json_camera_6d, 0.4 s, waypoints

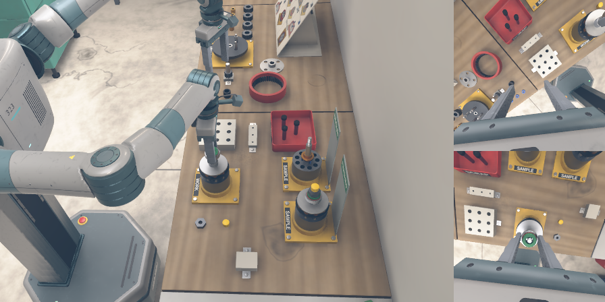R -43 3 1216, 6 65 76, -6 76 -65, 45. L -32 -287 1366, 6 65 76, -55 65 -52, 80. Base. Camera 1094, -6 -65 -76
{"right": {"position": [-0.043, 0.003, 1.216], "rotation": [0.996, 0.002, -0.085, -0.057, 0.759, -0.648], "gripper": 0.045}, "left": {"position": [-0.032, -0.287, 1.366], "rotation": [0.831, 0.384, -0.402, -0.553, 0.654, -0.517], "gripper": 0.080}, "base": [0.000, 0.000, 0.000]}

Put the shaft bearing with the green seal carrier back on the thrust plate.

{"right": {"position": [-0.044, 0.006, 1.217], "rotation": [0.996, 0.001, -0.086, -0.057, 0.760, -0.647], "gripper": 0.035}, "left": {"position": [-0.032, -0.287, 1.366], "rotation": [0.831, 0.384, -0.402, -0.553, 0.653, -0.518], "gripper": 0.080}, "base": [0.000, 0.000, 0.000]}
